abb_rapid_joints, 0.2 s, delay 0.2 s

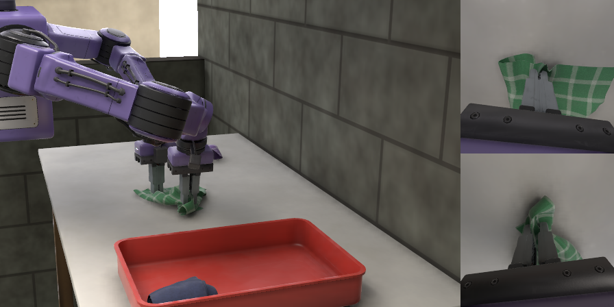R joints 73 46 85 113 -79 -85 3, 423 -108 33, -1 15 -99, -100 0 1, 11. L joints 82 27 72 110 -80 -86 29, 382 36 14, 0 0 -100, 99 12 0, 2. Torso joints 762. Base. Camera 26 -1511 550, 32 91 -27, 94 -33 1
T_ROB_R: MoveAbsJ [73.5,45.9,84.8,112.9,-79.3,-84.6,2.8], vmax, fine, tool0;
T_ROB_R: g_MoveTo 10.5;
T_ROB_L: MoveAbsJ [81.6,26.9,72.2,110.4,-80.1,-86.1,29.2], vmax, fine, tool0;
T_ROB_L: g_MoveTo 2.0;
Set_torso [762.3];
Set_base [0.0,0.0,0.0];

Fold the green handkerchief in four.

T_ROB_R: MoveAbsJ [79.2,46.4,87.3,115.9,-69.9,-93.9,-2.0], vmax, fine, tool0;
T_ROB_R: g_MoveTo 7.8;
T_ROB_L: MoveAbsJ [88.8,31.6,75.7,117.9,-72.6,-89.1,36.6], vmax, fine, tool0;
T_ROB_L: g_MoveTo 0.7;
Set_torso [763.2];
